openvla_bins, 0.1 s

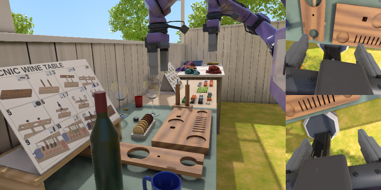R 326 -216 876, 5 97 24, 43 -23 87, 94. L 59 -91 669, 5 97 24, 43 -23 87, 94. Base. Camera 1153, -5 -97 -24

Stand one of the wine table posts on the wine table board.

128 128 128 128 128 128 146 128 128 128 128 128 128 255 128 128 128
